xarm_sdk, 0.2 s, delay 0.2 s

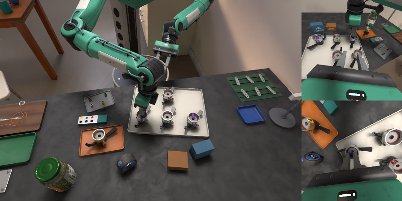R 619 -590 86, -8 -15 -98, -38 92 -11, 11. L 552 -400 150, 31 -81 -50, -93 -37 1, 34. Camera 902 -853 655, -41 46 -79, 74 67 0
right.set_servo_cartesian([619.4, -589.7, 86.1, -173.5, -7.6, -158.3])
right.set_gripper_position(83)
left.set_servo_cartesian([551.7, -400.1, 149.7, 179.4, -59.9, -68.0])
left.set_gripper_position(266)

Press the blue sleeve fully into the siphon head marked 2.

right.set_servo_cartesian([619.2, -589.5, 79.2, -173.4, -7.6, -158.3])
right.set_gripper_position(0)
left.set_servo_cartesian([551.9, -400.0, 149.6, 179.4, -59.9, -68.0])
